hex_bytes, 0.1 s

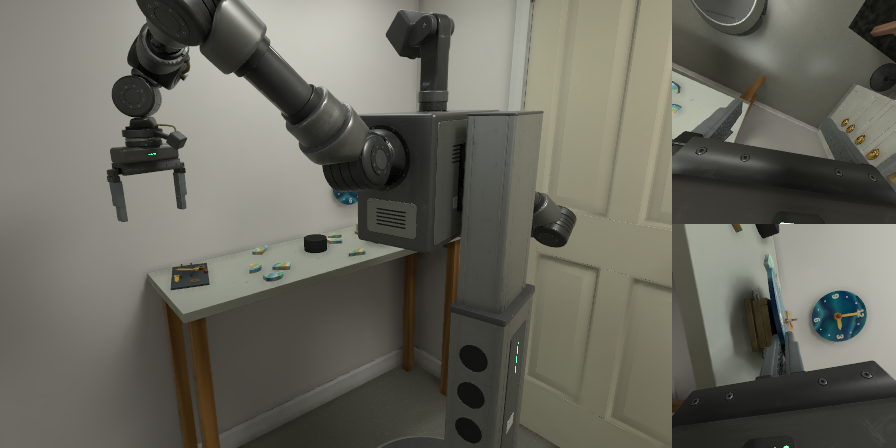R 258 441 1554, -86 16 49, -14 -99 8, 6. L -359 183 810, 0 100 0, -63 0 -78, 110. Base. Camera 504, -1 26 96, 100 2 0

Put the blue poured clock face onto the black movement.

7FC7F8806800800800FFE800800800800800800000800800800
